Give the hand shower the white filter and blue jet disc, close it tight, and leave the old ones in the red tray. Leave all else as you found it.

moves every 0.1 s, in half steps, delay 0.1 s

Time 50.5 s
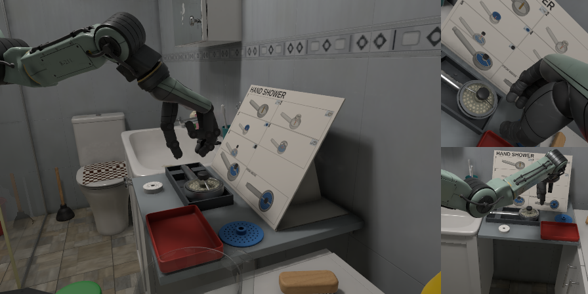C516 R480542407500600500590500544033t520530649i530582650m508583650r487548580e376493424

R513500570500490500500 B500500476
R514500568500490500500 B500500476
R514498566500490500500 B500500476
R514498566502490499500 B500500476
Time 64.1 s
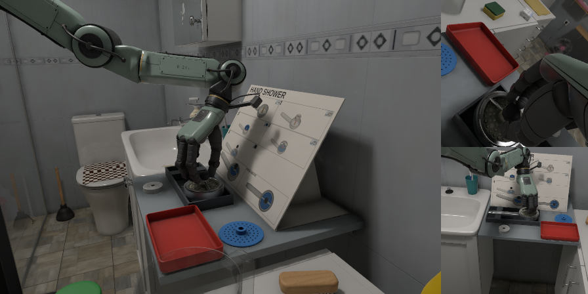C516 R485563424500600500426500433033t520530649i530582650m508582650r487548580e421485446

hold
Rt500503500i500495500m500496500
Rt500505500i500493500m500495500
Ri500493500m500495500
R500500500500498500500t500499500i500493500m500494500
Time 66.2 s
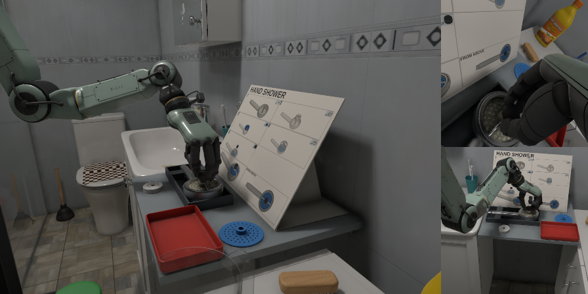C516 R485563424499600499568500426020t520533648i531573651m508572649r487550568e378518443

R498500501502438499500r499501499
R501500502502438499500
R498500501502438499500
R498500501502440499500
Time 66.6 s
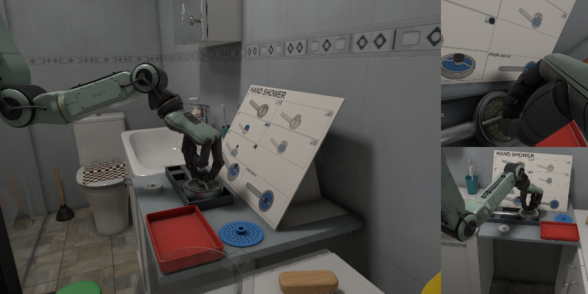C516 R485563424500600499594500467020t520534648i531573651m508572649r486551567e371520440

R498500501502442499500
R498500501503440501500
R498500501503438501500
R500502500503438501500
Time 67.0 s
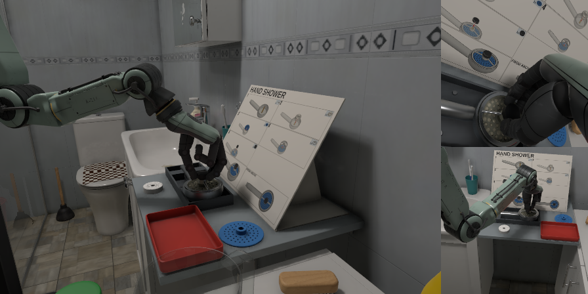C516 R485563424500600499599500513020t520534648i531573651m508572649r486551567e372520436

R499500498503436503500
R497500499503434503500
R497500499503430501500
R497500499503426501500
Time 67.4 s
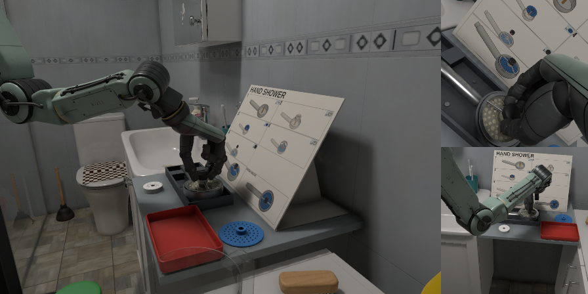C516 R485563424501600499581500558020t520534648i531574651m508572650r486551567e380516430

R497500499501426502500
R499500498501426504500
R499500498501424504500
R499500496501428502500
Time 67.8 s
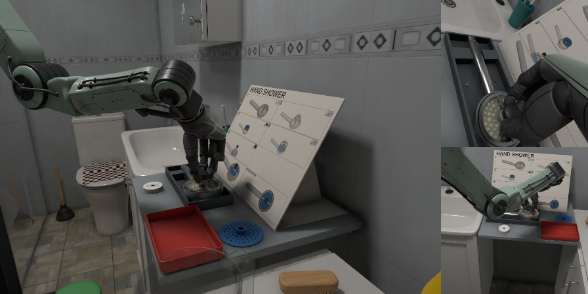C516 R485563425501600500536500593020t520534648i531573651m508572649r486551567e395507423

R499500496501438502500
R499500498501446502500
R499500498499448503500
R497500499499458503500
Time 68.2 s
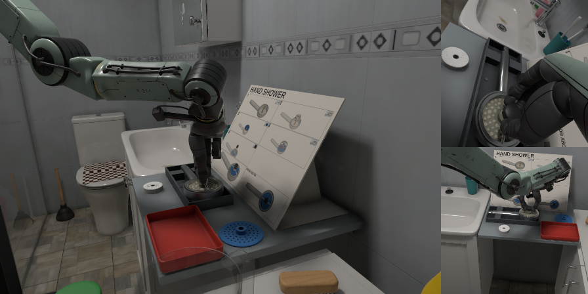C516 R485563424501600500490500600020t520534648i531573651m508572649r486551567e410494420

R499500498499480503500
hold
hold
hold
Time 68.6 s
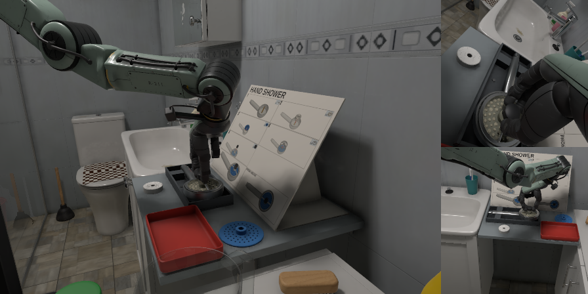C516 R485563424500600500476500597020t520534648i531573651m508572649r486551567e417486420

R497500499t500509498i499493498m500496499
R497500499500506500500t500501500i500499500m500499500
R497500499500520500500t500499500i500501500m500501500
R499498498501534502500
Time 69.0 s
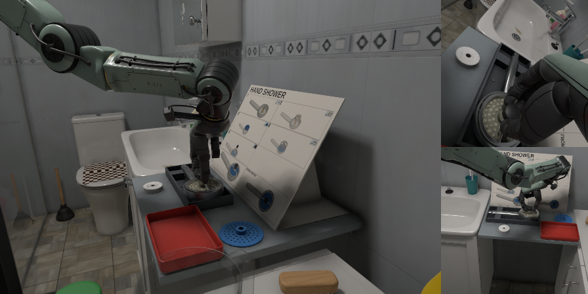C516 R485563424500600500480500598022t520532649i532574651m508573650r486551567e416487420

R497500499501546502500t501500500i500501500m500501500
R497500499500558500500t501500500i500501500
R500500500499562498500t501496499i500504499m500503499
R500500500500568500500t500496500i500504500m500503499
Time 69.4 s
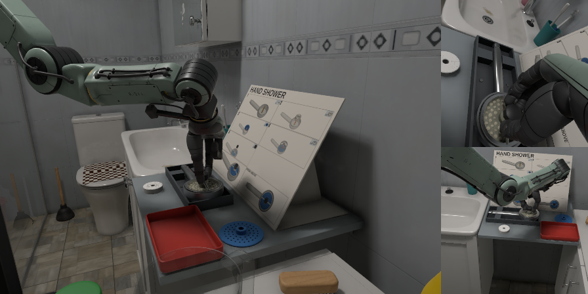C516 R485563424500600500517500599026t520531649i532576651m508576650r486551567e406498421

R499500498502576499500t500498500
R500502500501580497500t500501500i499503500m500503500r500498505
R499500503499578498500r501497507
R499500503500574500500t499503500r501497508
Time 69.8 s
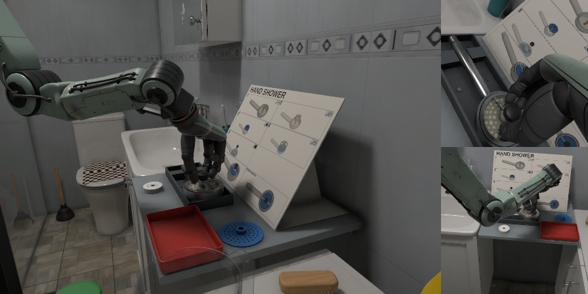C516 R485563424500600500568500573032t520529648i531580650m508580649r486550570e389511425

R501500502500572500500r500499507
R500500500499568498500r500500505
R500500500499564498500
R501500502499562498500
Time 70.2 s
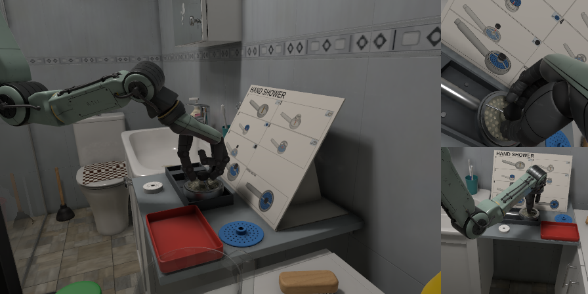C516 R485563424500600501596500528031t519531648i531581650m508581649r486548578e377518432

R501500502497560499500r500500501
R501500502498560501500
R503500501500560500500
R501500502500560500500
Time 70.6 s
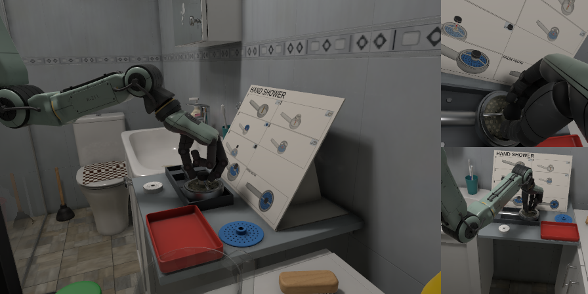C516 R485563424500600501598500482031t519531648i531581650m508581649r487548580e371520437

R501500502498560501500
R501500502498562501500
R501500502498562501500
R501500502498566501500
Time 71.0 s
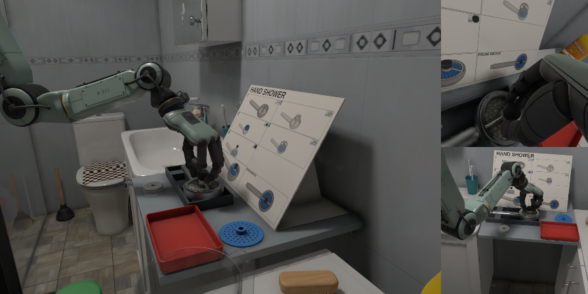C516 R485563424500600501580500440031t519531648i531581650m508581649r487548580e372520441

R503500501498570501500
R500500500498572501500
R500500500499576503500
R501500502499580503500
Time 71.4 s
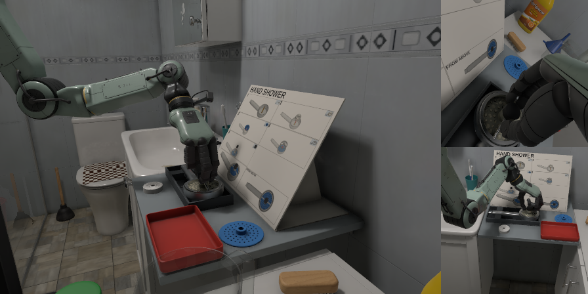C516 R485563424501600500537500407031t519531648i531581650m508581649r487548580e382516445

R503498501499580503500
R503498501501578502500
R501498502501576502500
R500498500501570502500
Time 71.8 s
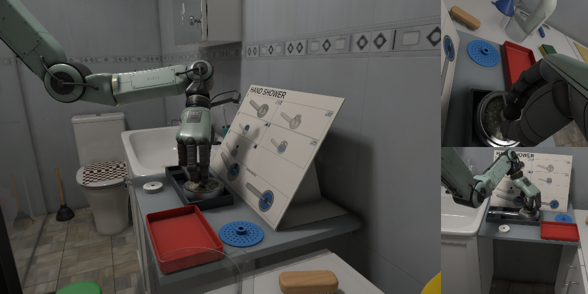C516 R485563424501600500478500402031t519531648i531581650m508581649r487548580e399507448

R500498500501562502500
R500498500501556504500
R500498500501552502500
R500498500501538502500
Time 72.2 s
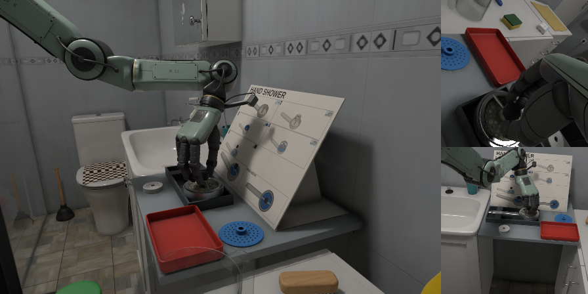C516 R485563424501600500436500423031t519531648i531581650m508581649r487548580e415493447

R497498499501518502500
hold
hold
Rt500499500i500498499
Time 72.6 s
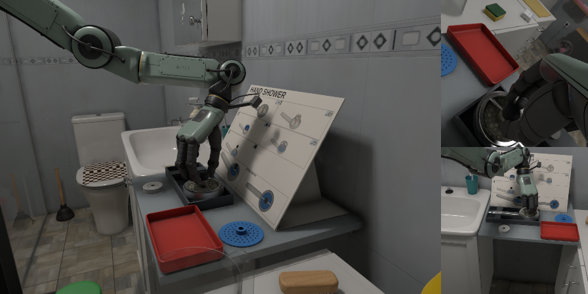C516 R485563424500600500427500432031t519531648i531581650m508581649r487548580e421486446

Rt500503500i500495499m500497500
R501500502500498500500t500504500i500495500m500496500
Rm500496500
R500500500500498500500t500499500i500501500m500496500
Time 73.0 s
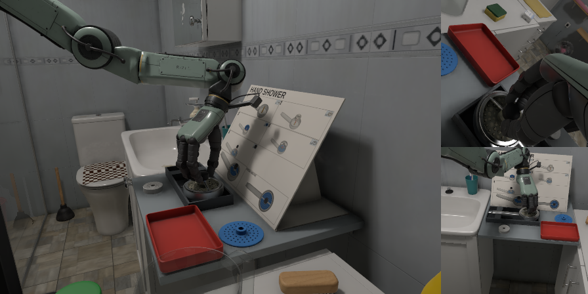C516 R485563424500600500427500431025t520533649i531577650m508578649r487548580e421486446

R500500500500494500500m500496500
R500500500500490500500t500501500i500499500m500501500
R500500500500482500500t500505499i500497499m500499499r500500499
R500500500500470500500t501507499i500496499m500498499r500500497
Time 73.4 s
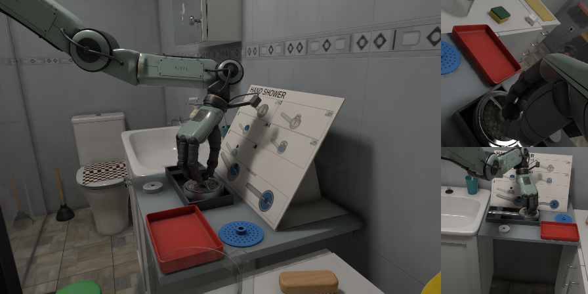C516 R485563424500600500432500427025t519533649i531577650m508576650r487548580e419488446

R500500500500454500500t500506499r500500496
R500500500500442500500t500506499r500500496
R500500500499438498500t500507498i499496499m500497499r500500497
R500500500499432498500t500508498i499495499r500500497
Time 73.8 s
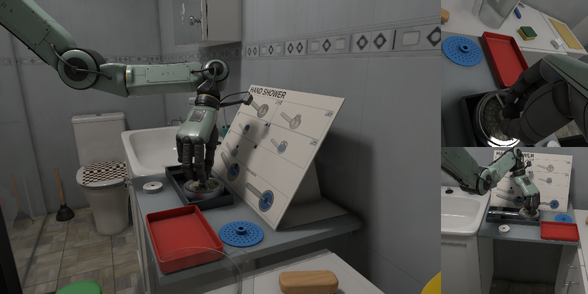C516 R485563424499600500463500407023t520534649i531577650m508575649r487548575e409499448

R499500498500424500500t500509498m500496499r500501497
R497500499500420500500t500510498i499494499r500501497
R498500501499420498500r500501497
R498502501499422498500t500511497i499493498m499495498r500501497
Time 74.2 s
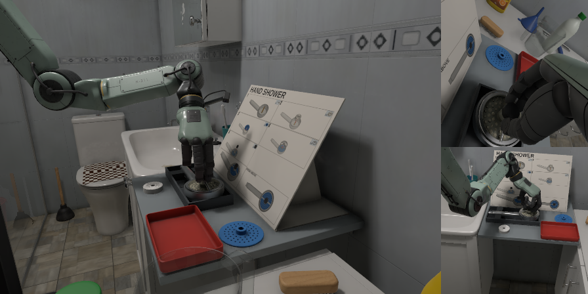C516 R485563424499600500520500402022t520535648i531576650m508575650r487549571e392511447

R500502500501424497500
R500500500502430499500r500501498
R500500500502434499500
R500502500501434497500
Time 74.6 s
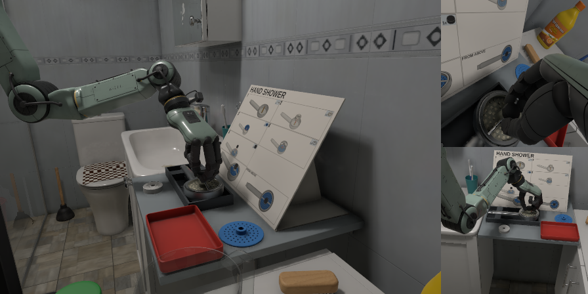C516 R485562424499600500569500428021t520535648i531576650m508575649r487550568e377518443

R500500500501436497500
R500500500502440499500
R500502500502442499500
R500500500502440499500
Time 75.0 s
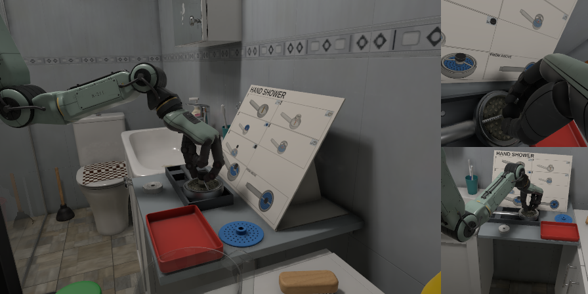C516 R485563424500600499595500468021t520535648i531576650m507575649r487551568e371520440

R500500500503440501500
R502500499503440501500
R502500499502440499500
R500500500502438499500
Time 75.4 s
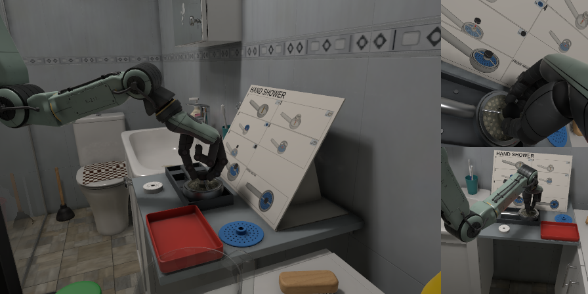C516 R485563424500600499599500514021t519535648i531576650m507575649r487551568e372520436

R500500500503434501500
R500500500503434503500
R500500500503430501500
R500500500501424502500
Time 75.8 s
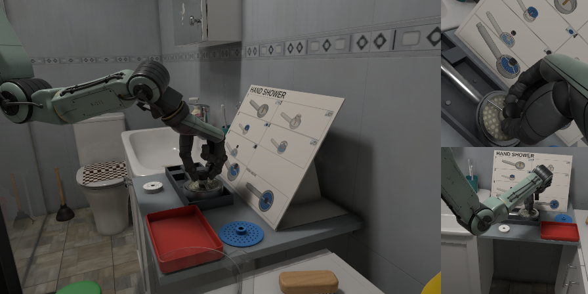C516 R485563424500600500580500560021t519535648i531576650m507575649r487551568e381516430

R500500500501422502500
R500500500501424502500
R500500500501424502500
R500500500501430502500
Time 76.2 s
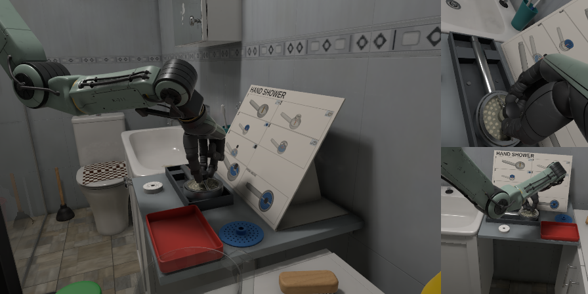C516 R485563424501600500533500594021t519535648i531576650m507575649r487551568e396506423

R499500498501440502500
R499500498501446502500
R500500500499448503500
R500500500498460501500
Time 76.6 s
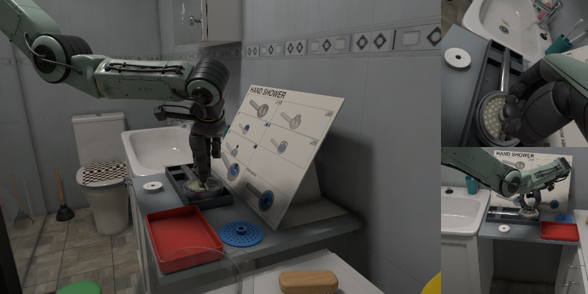C516 R485563424500600501487500599021t519535648i531576650m507575649r487551568e411493420

R497500499500480500500
Rt501508498i499495499m501496499r500501500
Rt501510498i499494499
hold
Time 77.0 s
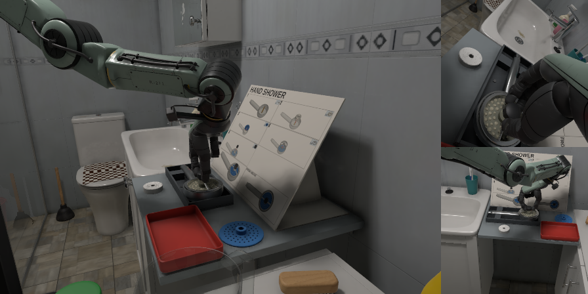C516 R485563424500600501474500596021t519535648i531576650m508575650r487551568e418485419

R500500500500500500500m500495498
hold
hold
hold
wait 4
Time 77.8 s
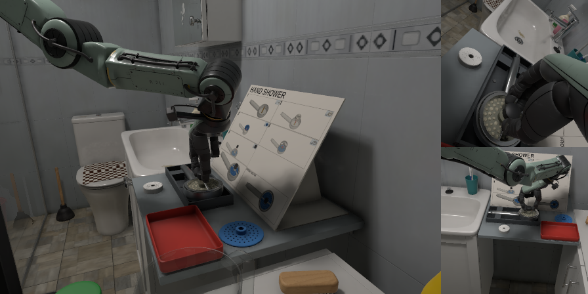C516 R485562424500600501474499596021t518535648i531575650m508575650r486552568e418485419

R500500500500502500500t502507499i499496499m500497499
R497500499498508501500t501502500i500499500m500499500
R497500499498520501500t500499500i500501500m500501500
R497500499500532500500
R497500499500546500500i500501500m500501500
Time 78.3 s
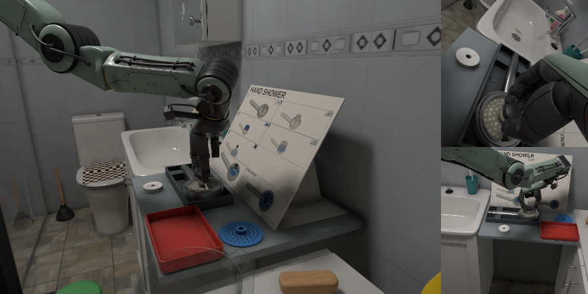C516 R485562424500600500481500598023t518534649i531576650m508576650r486552568e415489420

R498500501500558500500t500499500i500501500m500501500
R500500500502562499500t500497500i500504500m500503500
R500500500501568497500t501496500
R500502500499576498500t501498500i500502500
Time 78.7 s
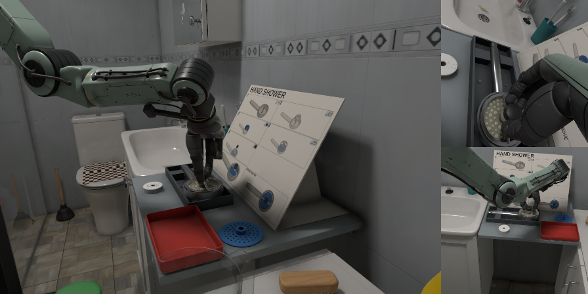C516 R485562424499600500521500598027t518532649i531578650m508578650r486552568e402501421

R501502502500580500500t501501500i500501500m500501500r500499503
R501500502500578500500r500497507
R500500500499574498500r500497508
R500500500499572498500r500499507
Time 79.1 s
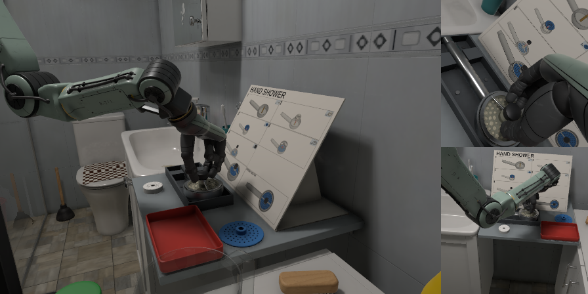C516 R485562424499600500577501564030t519531649i531581650m508581650r487549573e382515429

R501500502499568498500r500500505
R501500502499564498500
R501500502497562499500
R500500500498560501500r500500501
